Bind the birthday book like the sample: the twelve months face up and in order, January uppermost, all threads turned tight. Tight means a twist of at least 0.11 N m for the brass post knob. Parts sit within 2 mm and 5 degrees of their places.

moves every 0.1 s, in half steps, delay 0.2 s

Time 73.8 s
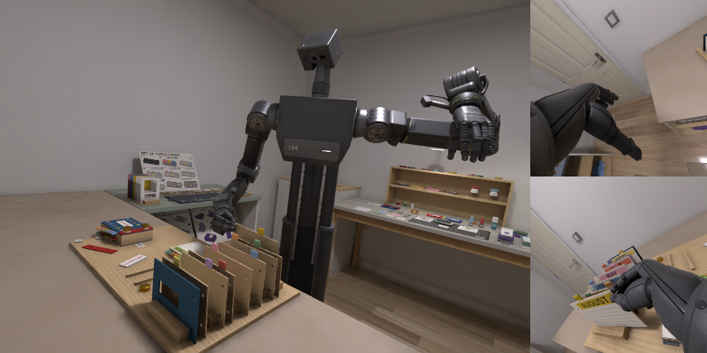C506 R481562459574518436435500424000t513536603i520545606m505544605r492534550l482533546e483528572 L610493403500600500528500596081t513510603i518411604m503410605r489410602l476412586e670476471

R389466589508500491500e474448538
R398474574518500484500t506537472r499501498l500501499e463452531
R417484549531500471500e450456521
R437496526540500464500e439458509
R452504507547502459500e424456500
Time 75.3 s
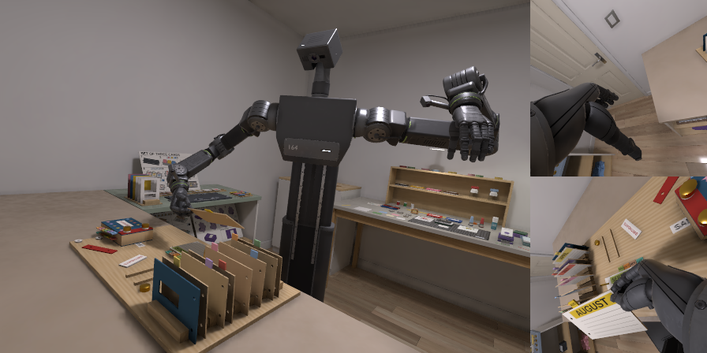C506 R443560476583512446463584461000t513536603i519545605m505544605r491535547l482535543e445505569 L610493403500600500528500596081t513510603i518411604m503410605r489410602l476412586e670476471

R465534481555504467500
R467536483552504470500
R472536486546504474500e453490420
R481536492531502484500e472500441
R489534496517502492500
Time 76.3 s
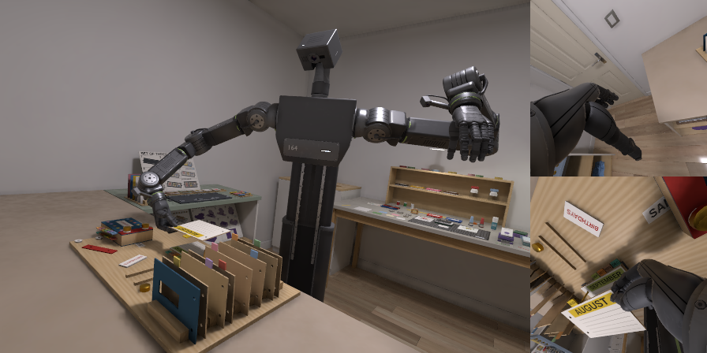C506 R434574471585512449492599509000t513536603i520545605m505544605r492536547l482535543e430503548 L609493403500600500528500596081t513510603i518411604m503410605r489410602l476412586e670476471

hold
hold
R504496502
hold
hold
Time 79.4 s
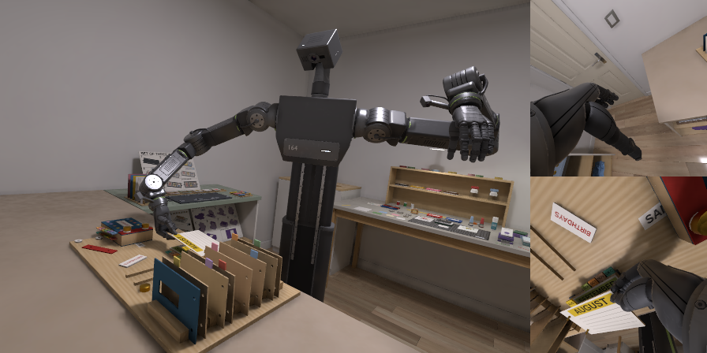C506 R434580472584525452480597515000t512535603i520544605m506544605r492536547l482535543e429503546 L609493403500600500528500596081t513510603i518411604m503410605r489410602l476412586e670476471

hold
hold
R501504502507500509500
R503510500515500519500
R504514499524500527500
R503514498526500530500
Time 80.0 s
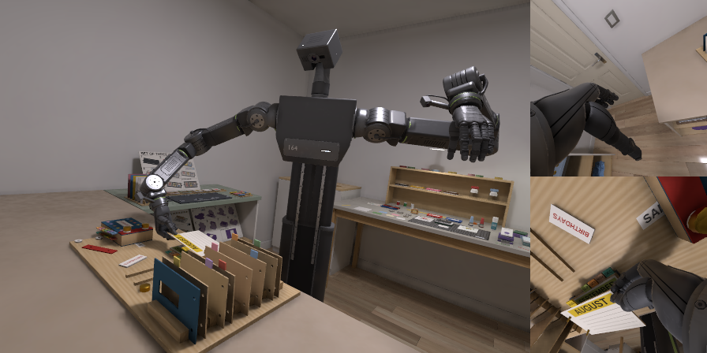C506 R434581472583528451478596517000t512535603i520544605m506544605r492536547l482535543e429502546 L609493403500600500528500596081t513510603i518411604m503410605r489410602l476412586e670476471

R502514499526500530500
R503512500522500528500t503529483i495482490m498482488
R501508502516500521500t501511496i498494497m499493496
R500504503t500499500i500501500m500500499
R498500504t500498500m501500499
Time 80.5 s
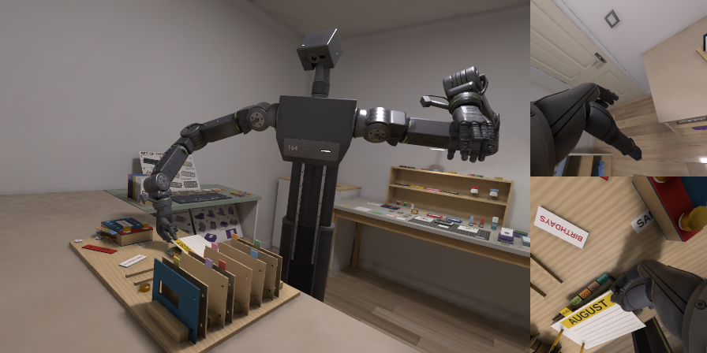C506 R434585472575552458459585533000t512536603i520544605m505545606r492536547l482535543e426498542 L609493403500600500528500596081t513510603i518411604m503410605r489410602l476412586e670476471

R495498506t500499500m500499499
R487492513496500501500t500499500i500500499m500499499
R478484520490498497500t500497499i500503499m500502499
R479472519484498495500t500497499
R484462512479496493500t500498500m500503500r500500501l500500501
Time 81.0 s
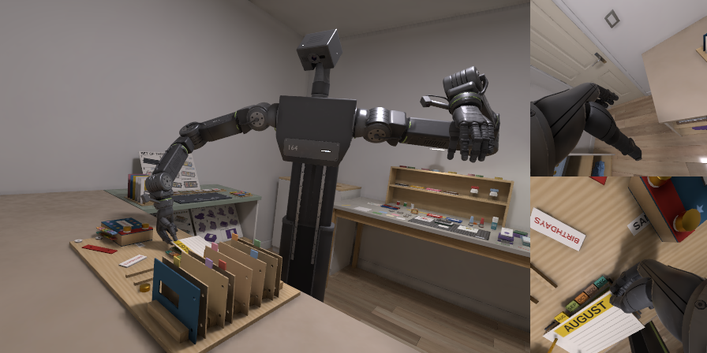C506 R433585473573555459457583534001t512533604i520546605m506546605r492536547l482535543e425495543 L609493403500600500528500596081t513510603i518411604m503410605r489410602l476412586e670476471

R492456506475496494500t501499501r500499504l500499503e481430492
R494454505475496494500t501499501m499501500r500497504l500498505e481428489
R498452497468494495500r500498505l500499503e493454508
R501444484456490499500t500499501i500500501r500500503e521510557
R499442473445486507500r500500503l501500501e546558588
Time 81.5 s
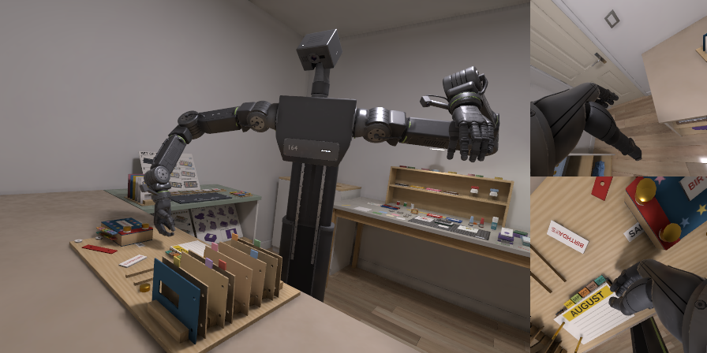C506 R430577475576545453459589520007t513530604i520549605m506550605r492534551l481533546e422482543 L609493403500600500528500596081t513510603i518411604m503410605r489410602l476412586e670476471

R497448464439486519500e560586593
R502462453436486529500r500500502l500500501e558588569
R507474444437488533500l500500501
R509478437439488535500r500500501l500500501
R511480436439488535500l500500501
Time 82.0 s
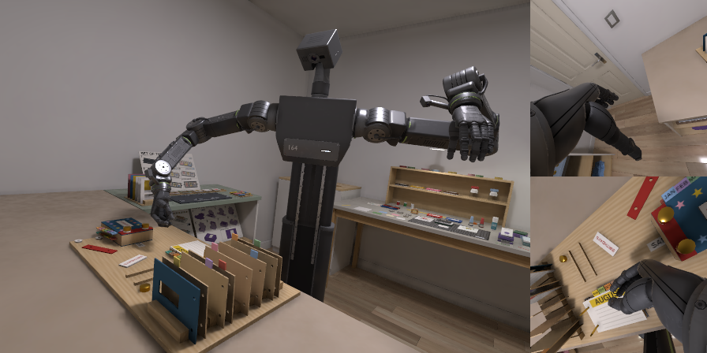C506 R430567467577533446450585481008t512529605i520549606m505550605r492534555l482533548e431496557 L609493403500600500528500596081t513510603i518411604m503410605r489410602l476412586e670476471

R514484433439488535500l500500501
R522488430437488536500
R534496420439488535500
R550506408439488535500l501500501
R567514394442488533500
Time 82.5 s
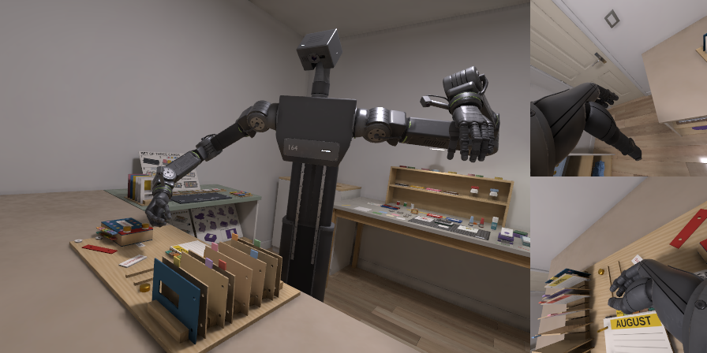C506 R432563453575527440436553444008t512529605i520549606m505550605r492534555l482533549e444517557 L609493403500600500528500596081t513510603i518411604m503410605r489410602l476412586e670476471

R583524385443488531500
R592526383451490528500
R592526390460492523500
R586522405471494518500
R575518427
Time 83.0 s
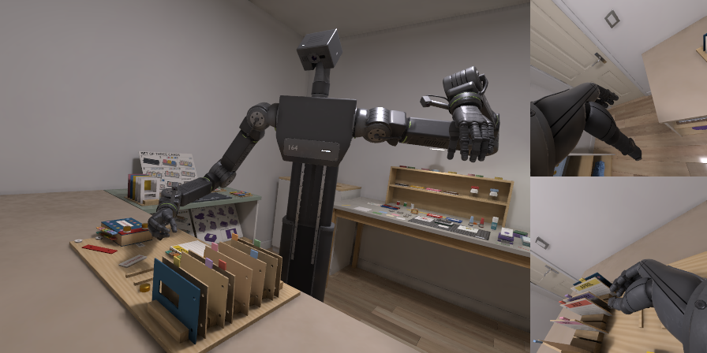C506 R446566432575519436434512426008t512529605i520549606m505550605r492534555l482533550e464540539 L610493403500600500528500596081t513510603i518411604m503410605r489410602l476412586e670476471

R559512449491498505500
R536506472
hold
hold
hold
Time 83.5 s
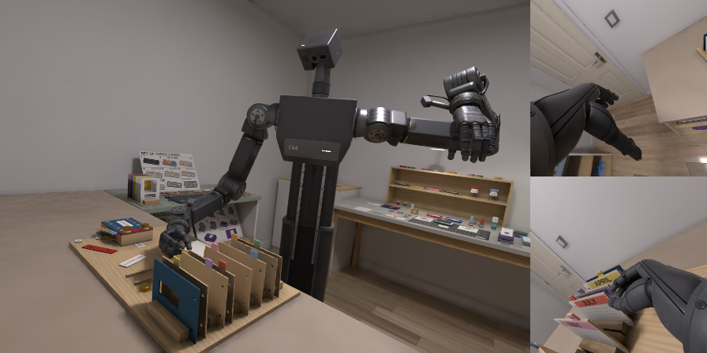C506 R458569419575517436435500424008t512529605i520549606m505550605r492534555l482533550e472545529 L610493403500600500528500596081t513510603i518411604m503410605r489410602l476412586e670476471

hold
R504502492
R511504481
R517506477
R520504477t500503500i499496500m500498501e501502484
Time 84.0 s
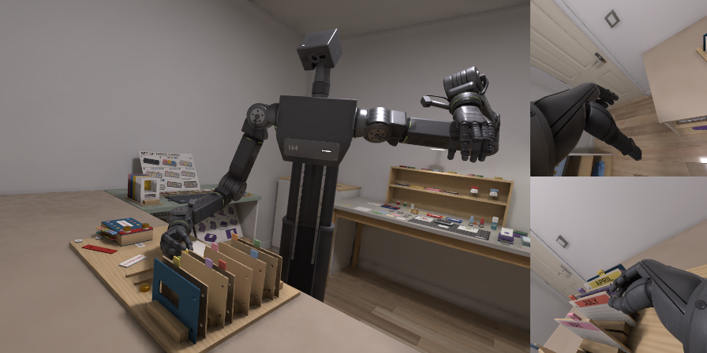C506 R459570417575517436435500424008t512529605i520549606m505550605r492534555l482533550e472545528 L610493403500600500528500596081t513510603i518411604m503410605r489410602l476412586e670476471

R516504485t500505500i500494500m500496500e498500491
Rt500505500i500493500m500495500e498500497
Rt500505500m500494500
R501500502t500502499i499497499m500499500
R501498502t502519492i497490496m499493496r500500499l500500499
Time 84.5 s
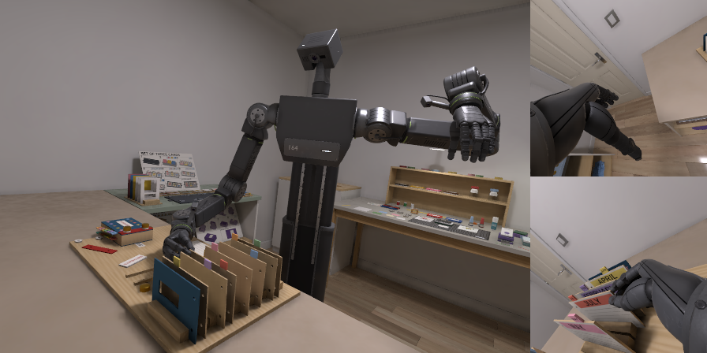C506 R462571414575517436435500424001t512532605i521545606m505545606r492534555l482533550e473546526 L610493403500600500528500596081t513510603i518411604m503410605r489410602l476412586e670476471

R498494504t505535479i494482491m499486490r500500497l500500498
R486478511t508543468i493477486m498481486
R470464523t507541470l500500498
R454454538i492476486r500500498l500500498
R439454552r500500498
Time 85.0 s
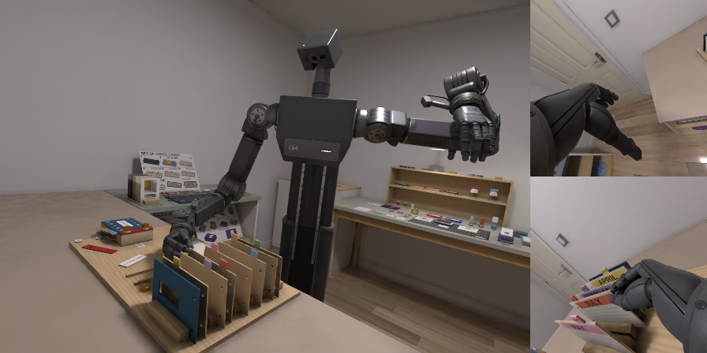C506 R461568415575517436435500424000t513535604i520544606m505544604r492534553l482533548e471545528 L610494403500600500528500596081t513510603i518411604m503410605r489410602l476412586e670476471

R420456570500500500500m498482488r500500498l501501498
R403458583
R391460595r500500498l500500498
R388462600500500497500
R396466598508500491500
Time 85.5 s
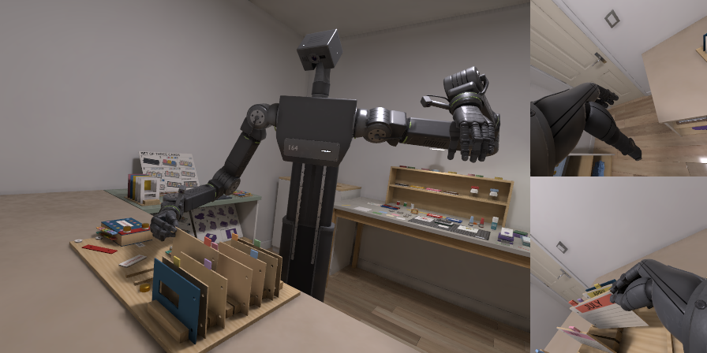C506 R444559429575518436435500424000t512535604i520543606m505544604r492534550l482534545e463540538 L610493403500600500528500596081t513510603i518411604m503410605r489410602l476412586e670476471

R414472595519500482500m498481487r500501498l500501499
R444484581531500471500e442436563
R472494568540500464500
R493502553547500459500
R504506548548500458500r499501499l500500499
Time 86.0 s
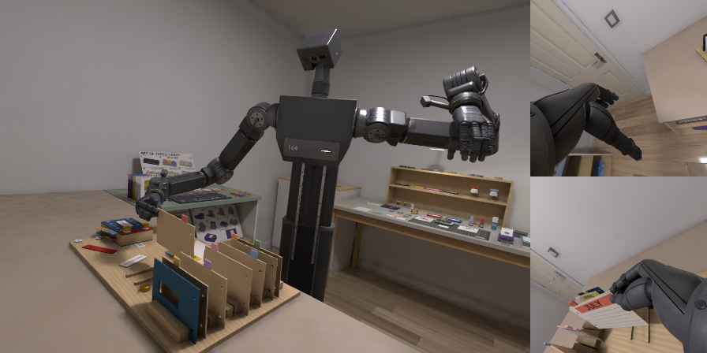C506 R428555447577517438436520426000t512535604i520543606m505544604r492534548l482535544e452529551 L609493403500600500528500596081t513510603i518411604m503410605r489410602l476412586e670476471

R509510544550500456500
R509512544551500458500
R509514541552500460500
R509518541552502460500
R511524540553502461500
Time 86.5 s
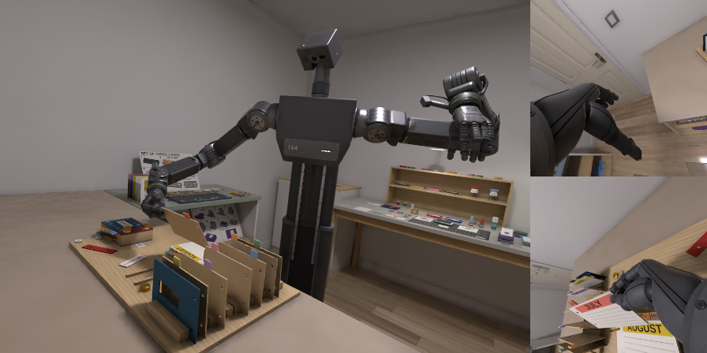C506 R430557457581514444449562441000t512535604i520543606m505544604r491535547l482535543e442514558 L609493403500600500528500596081t513510603i518411604m503410605r489410602l476412586e670476471

R511528540553504461500e455436487
R509530538555504463500e456440479
R511532537556504464500
R511534537556504464500
R511534537554504466500
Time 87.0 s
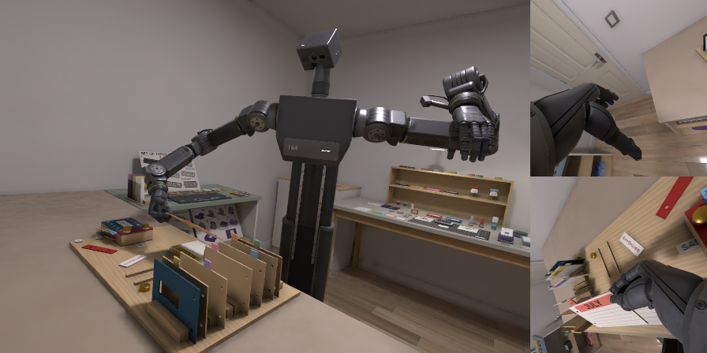C506 R432563465584512446469591473000t512535604i520543606m505544604r491535547l482535543e433501555 L609493403500600500528500596081t513510603i518411604m503410605r489410602l476412586e670476471

R511536534551502468500
R510536530545502473500
R506536521529500482500
R504534512517500492500
R502524506
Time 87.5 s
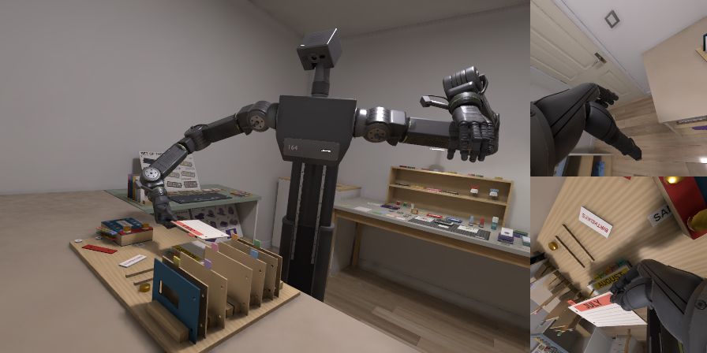C506 R434570471585511448490599506000t512535604i520543606m505544604r491535547l482535543e428499548 L609493403500600500528500596081t513510603i518411604m503410605r489410602l476412586e670476471

hold
R502504503500500500500
hold
hold
hold
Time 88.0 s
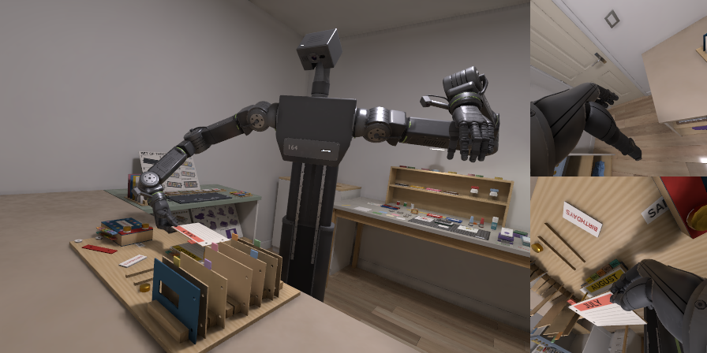C506 R434574472585512449492599509000t512535604i520543606m505544604r491535547l482535543e429501547 L609493403500600500528500596081t513510603i518411604m503410605r489410602l476412586e670476471

R501506502503502498500
R502514503505504496500
R501518504
R500518503
R501516502502502499500
R501516502
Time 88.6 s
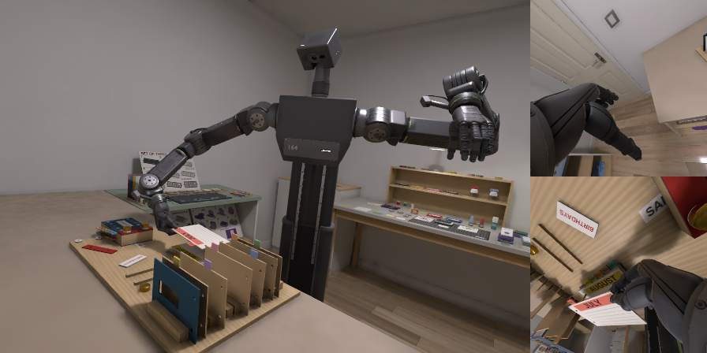C506 R434576472585511448493599511000t512535604i520543606m505544604r491535547l482535543e430504546 L609493403500600500528500596081t513510603i518411604m503410605r489410602l476412586e670476471

R501516502
R501514502
R500510500500496500500
R500506503502492499500
R500502503502496499500
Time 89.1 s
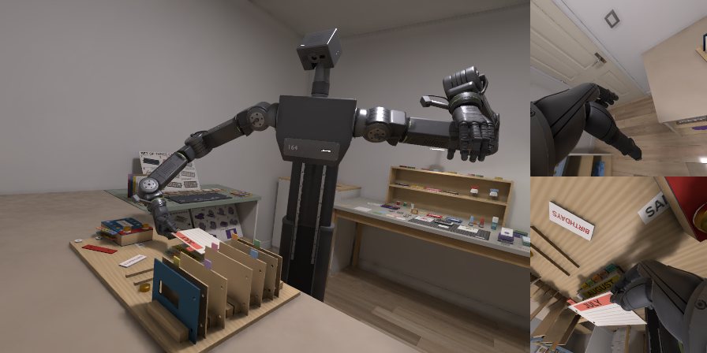C506 R434579472584511448494599512000t512535604i520543606m505544604r491535547l482535543e431507545 L609493403500600500528500596081t513510603i518411604m503410605r489410602l476412586e670476471

R500500503500504500500
R502500503500512500500
R502500503500514500500
R501500502500506500500
R503502500500496500500
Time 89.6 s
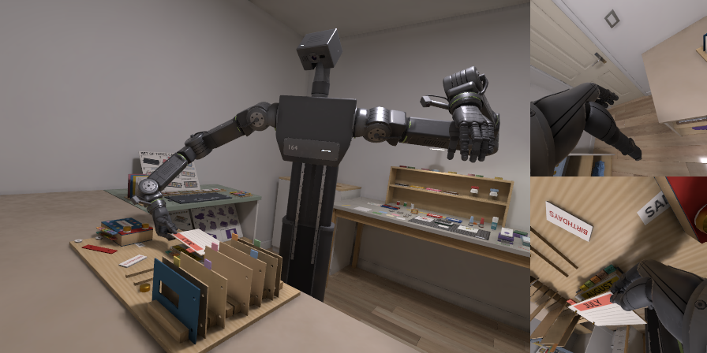C506 R434580472583511446494599512000t512535604i520543606m505544604r491535547l482535543e431507546 L609493403500600500528500596081t513510603i518411604m503410605r489410602l476412586e670476471

R502502499500490500500
R502502499502488499500
R500502500502496499500
R500502503500502500500
hold
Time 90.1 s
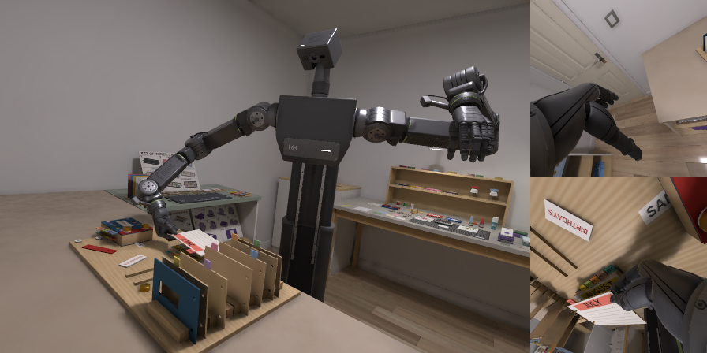C506 R434581472585512449494599513000t512535604i520543606m505544604r491535547l482535543e431508544 L609493403500600500528500596081t513510603i518411604m503410605r489410602l476412586e670476471

Rt509540470r500501500
R500500503500502500500
hold
hold
hold
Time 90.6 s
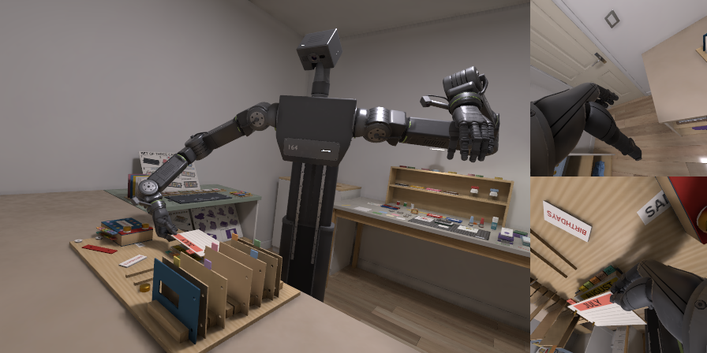C506 R434581472584512447494599513000t513535604i520543606m505544604r491536547l482535543e431508545 L609493403500600500528500596081t513510603i518411604m503410605r489410602l476412586e670476471

R501502502507500509500
R503504500515500519500
R503506500524500527500
R503508500526500530500
R503508500527500532500
R503510500527500532500
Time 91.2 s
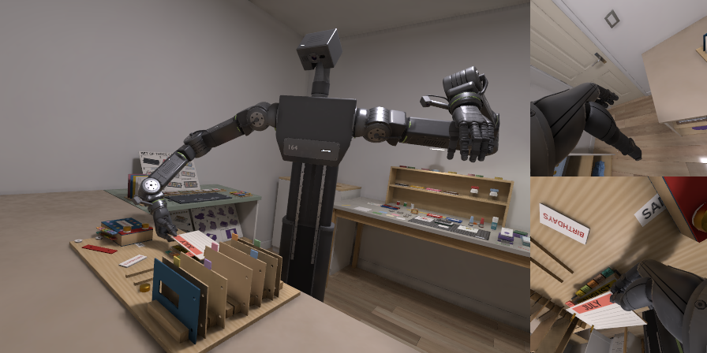C506 R434582472582525449484596522000t513535604i520543606m505544605r491536547l482535543e428503544 L609493403500600500528500596081t513510603i518411604m503410605r489410602l476412586e670476471

R503508500527500532500t508539471i492475485
R503508500525500529500t506531481i494481490m498484490
R501504502516500521500t502511496i498493497m499494497
R498502501t500499500i500501500m500499499
R498500504t500498500m500500499
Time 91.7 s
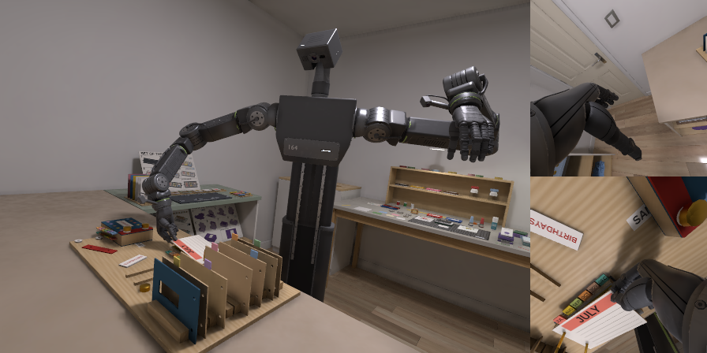C506 R434585472574551456465585539000t512536603i521544606m506546606r491536547l482535543e425497541 L609493403500600500528500596081t513510603i518411604m503410605r489410602l476412586e670476471

R496500505t500498500i499501500m500500499
Rt501498500i499501499m500501499e505508506
Rt501495500i500506499m500504499r500499501l500500501e515526516
Rt501494500i500507499m500505499l501498502e524544524
Ri500505500m500503500r500498505l500499503e532554528
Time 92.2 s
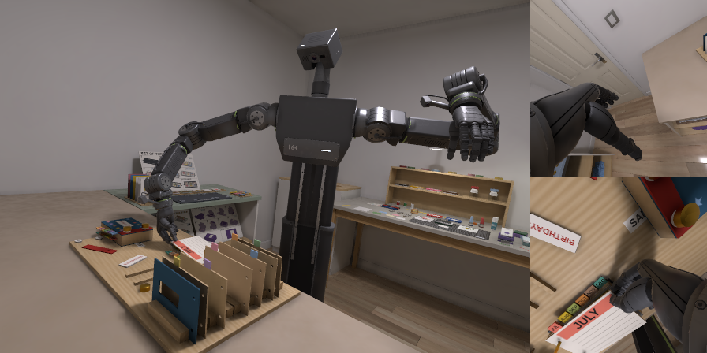C506 R434586472572554457462583541003t512532604i520547606m506549605r491536547l482535543e426498542 L609493403500600500528500596081t513510603i518411604m503410605r489410602l476412586e670476471

R500498503t500500501i499499500m499498501r500499508l501499507e536558527
R490494510497500500500t501508498i499495499m499496499r500499506l501500505e530538525
R481486518493498498500t502523491i498488496m499490495r500500501l501500502e517512525
R479462519479496496500t505534481i497482492m499484491r500500498l500500498e508484537
R484436512463492491500t503524486i498487494m500489494l500500498
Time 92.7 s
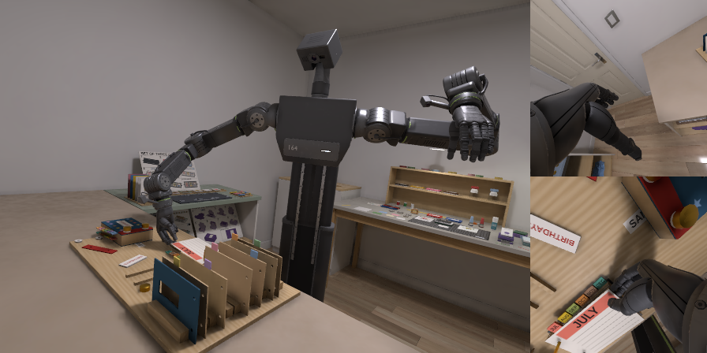C506 R433585473573554457462583540004t513532603i519549605m505549604r491534555l482533549e431507547 L609493403500600500528500596081t513510603i518411604m503410605r489410602l476412586e670476471

R495420504448488495500t499487505i501504502m500506504r500500502l500500502
R502418496440486498500t498486505m499506504r500500502l500500501
R513434490437486511500i500504501l500500501
R521452484439486522500r500500501l500500501
R528468481439486529500
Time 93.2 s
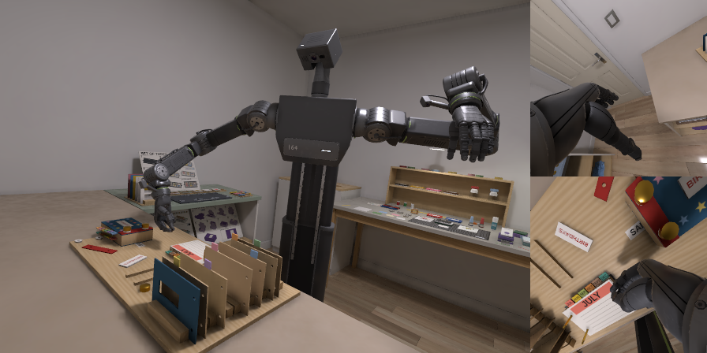C506 R431572474577538449463592512004t513532603i520549605m506549605r492534555l482533549e436505559 L609493403500600500528500596081t513510603i518411604m503410605r489410602l476412586e670476471

R531474478442486533500i500499500
R533478477443488534500i500499500
R533480477443488534500
R537482476443488534500
R542486475443488534500
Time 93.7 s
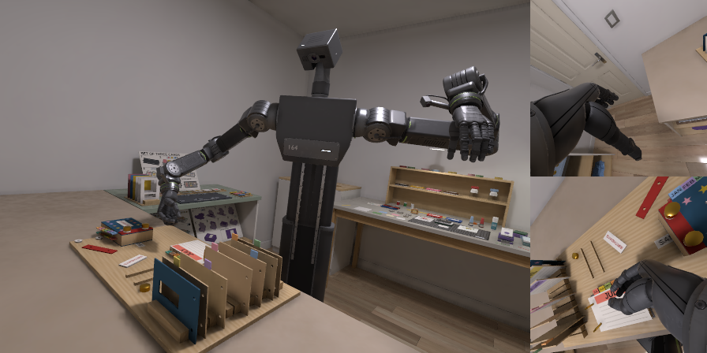C506 R436565469575531442445578470008t512529604i520549605m505550605r492534555l482533550e450514567 L609493403500600500528500596081t513510603i518411604m503410605r489410602l476412586e670476471

R554490468443488534500
R567496466443488534500
R587506458445486533500e595568482
R604514455446488532500e605568472
R619522451448488530500
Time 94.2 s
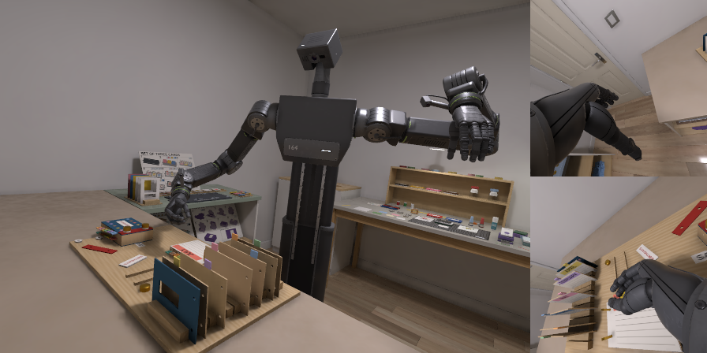C506 R447563463574525438434544439008t512529604i520549605m505550605r492534555l482533550e468527567 L610493403500600500528500596081t513510603i518411604m503410605r489410602l476412586e670476471

R625526449452488530500e616562453
R618526446460490523500e585544457
R605522449471492518500e547528466
R581518455481496512500e514516476
R561514461e497510482
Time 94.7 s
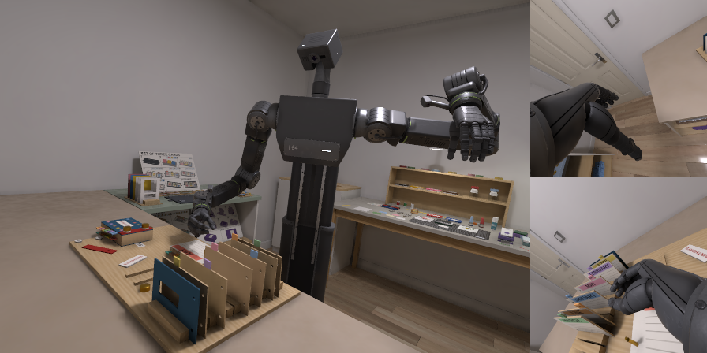C506 R471567452575518436434507425008t512529604i520549605m505550605r492534555l482533550e488538559 L610493403500600500528500596081t513510603i518411604m503410605r489410602l476412586e670476471

R538510473e489506489
Re491502495
hold
hold
hold
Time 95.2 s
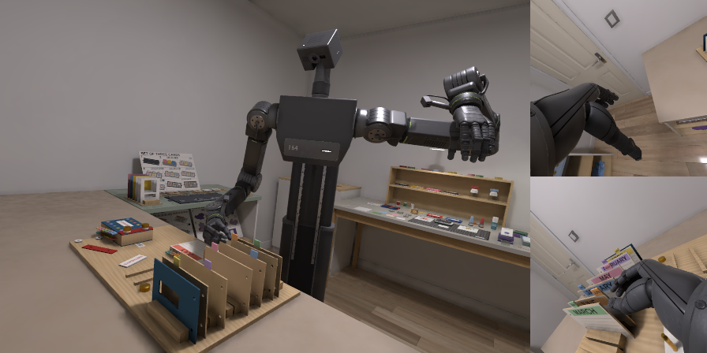C506 R481569445575518436435500424008t512529604i520549605m505550605r492534555l482533550e487540557 L610493403500600500528500596081t513510603i518411604m503410605r489410602l476412586e670476471

hold
R498500501
hold
R497502502
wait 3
R507500492
R516502485
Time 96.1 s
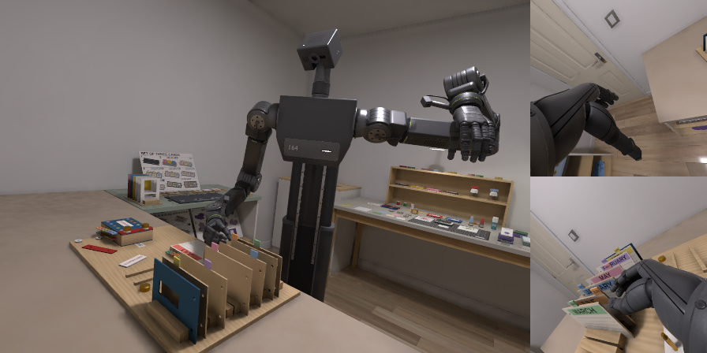C506 R481570445575518436435500424008t512529604i520549605m505550605r492534555l482533550e487540557 L610493403500600500528500596081t513510603i518411604m503410605r489410602l476412586e670476471

R524504479
R525506480t500502500i500497500m500497500e497506487
R517504487t500504500i500495500m500494500
R508502494t500504500i500495500
Rt500504500i500495500m500494500
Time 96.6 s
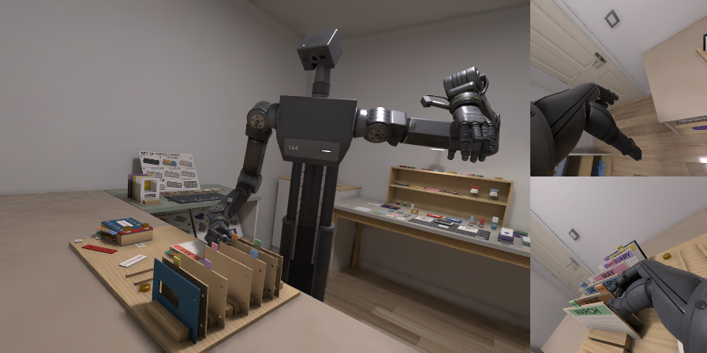C506 R485570441575518436435500424004t512530604i520547605m505547606r492534555l482533550e487541554 L610493403500600500528500596081t513510603i518411604m503410605r489410602l476412586e670476471

R500500500t500501500i500499500m500498499
Rt502518492i498492496m499491494r500500499l500500499
Rt505533480i496485491m498484489r500500497l501500498
R498498501t507541470i494480487m497479485
R496494505t507539472i495480488l501500498
